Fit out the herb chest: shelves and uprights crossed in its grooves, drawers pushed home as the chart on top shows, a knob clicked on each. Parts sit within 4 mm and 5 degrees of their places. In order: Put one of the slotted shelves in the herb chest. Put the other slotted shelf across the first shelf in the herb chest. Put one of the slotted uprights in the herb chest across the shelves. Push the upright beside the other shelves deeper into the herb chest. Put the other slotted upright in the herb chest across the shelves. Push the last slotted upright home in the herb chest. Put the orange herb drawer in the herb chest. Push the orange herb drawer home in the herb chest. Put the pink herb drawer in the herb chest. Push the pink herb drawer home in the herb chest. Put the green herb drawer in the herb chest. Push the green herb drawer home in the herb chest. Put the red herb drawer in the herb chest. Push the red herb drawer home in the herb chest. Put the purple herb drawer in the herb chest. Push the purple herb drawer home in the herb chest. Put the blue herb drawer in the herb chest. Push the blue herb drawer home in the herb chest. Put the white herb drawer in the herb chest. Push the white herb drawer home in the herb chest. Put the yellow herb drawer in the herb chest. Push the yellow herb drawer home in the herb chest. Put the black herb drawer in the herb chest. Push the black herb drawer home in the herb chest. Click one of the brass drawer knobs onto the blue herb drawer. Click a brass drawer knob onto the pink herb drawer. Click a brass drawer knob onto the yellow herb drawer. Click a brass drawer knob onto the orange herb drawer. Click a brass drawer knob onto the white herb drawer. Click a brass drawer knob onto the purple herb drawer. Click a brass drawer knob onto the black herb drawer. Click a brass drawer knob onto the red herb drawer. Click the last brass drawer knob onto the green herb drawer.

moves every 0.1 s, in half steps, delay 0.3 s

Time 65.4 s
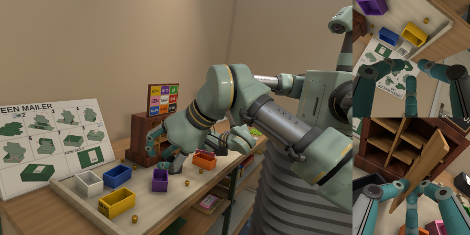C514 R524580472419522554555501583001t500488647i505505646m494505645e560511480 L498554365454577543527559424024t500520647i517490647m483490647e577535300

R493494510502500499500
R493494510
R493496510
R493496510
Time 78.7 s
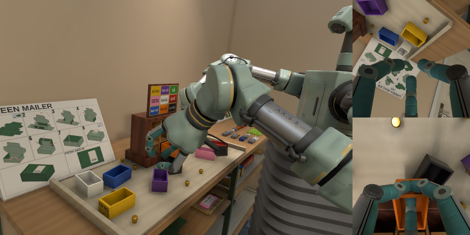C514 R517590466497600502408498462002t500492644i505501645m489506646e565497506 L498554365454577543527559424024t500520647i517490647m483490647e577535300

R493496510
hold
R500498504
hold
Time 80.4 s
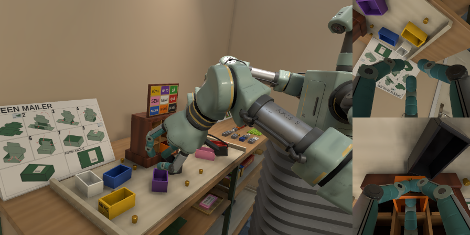C514 R507591473468592523411479459003t500492644i506500645m487506647e565500506 L498554365454577543527559424024t500520647i517490647m483490647e577535300

Rt500491503i510510503m498503499
R504498500501500502500t500492503i511511504m498502499
R504496498i508508502
R505480498501500502500t500499500i502502501m499500500
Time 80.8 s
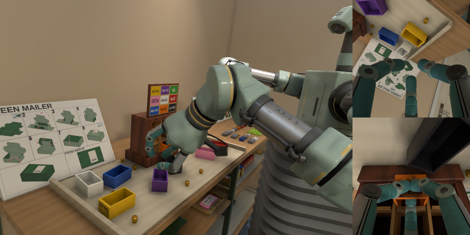C514 R505591475459587529413474457008t500489644i508501643m486508647e564501505 L498554365454577543527559424024t500520647i517490647m483490647e577535300

R509464496502500504500i499499500
R521466488511500515500i498498500e499480483
R532480483520500526500e491504471
R536502477529500535500m501500500e483538457
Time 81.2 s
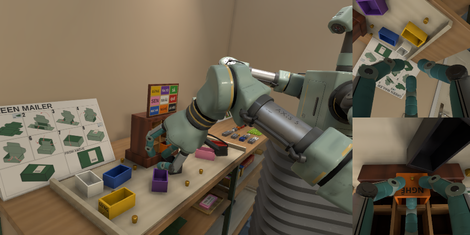C514 R505590474459586530414473457024t500481647i518512647m484510646e564501505 L498554365454577543527559424024t500520647i517490647m483490647e577535300

R530518480532500541500e480568456
R518540487532500541500e480598456
R507552497531500539500e486614465 Le494502505
R491544509521500528500e495606485
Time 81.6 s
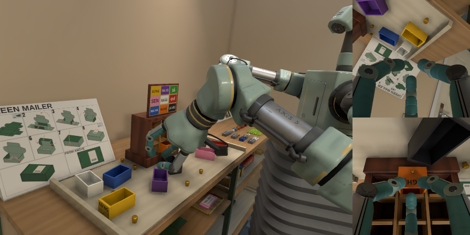C514 R509586472449577538417468454022t500482647i517510647m484510646e564499502 L498554365454577543527559424024t500520647i517490647m483490647e577535300

R480526518513500518500e504580514
R466506531506500508500e507546525
R461502535
R460496533
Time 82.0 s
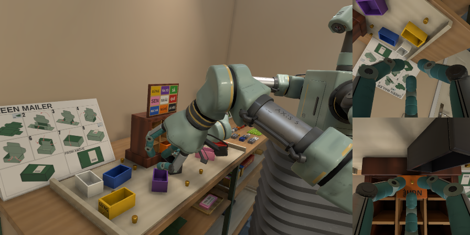C514 R510594471434557550425459447021t500481647i517510647m484510646e561516496 L498555365454577543527559424024t500520647i517490647m483490647e577535300

R470496527
R483496516
hold
Rm499500500
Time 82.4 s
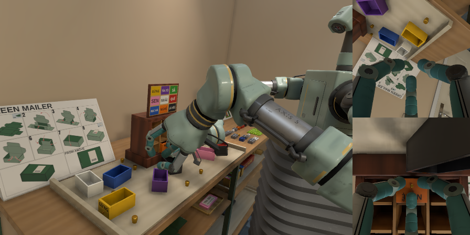C514 R503595476432553551427458447021t500481647i517510647m485509646e562522500 L498554365454577543527559424024t500520647i517490647m483490647e577535300

hold
Rm498501501
hold
R513496494498500501500
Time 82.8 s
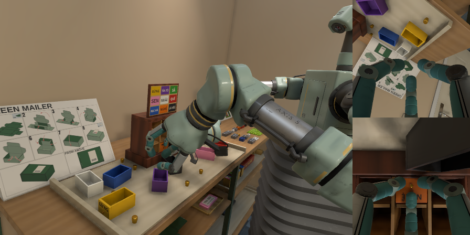C514 R501594478432553551427458446020t500481647i517510647m485508646e562522501 L498554365454577543527559424024t500520647i517490647m483490647e577535300

R534492483495502498500m497502502
R549488482483506492500t500499500i501500500m497502501
R554484498464514483500m499501500
R554482526446526472500t500499500
R555478548428538462500
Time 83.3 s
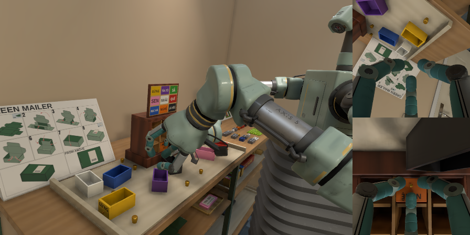C514 R503594477432554551427458447021t500481647i517510647m484509647e562522501 L498554365454577543527559424024t500520647i517490647m483490647e577535300

R559478563422548454500
R563476572422552450500
R572474582430554446500
R582472590439552447500
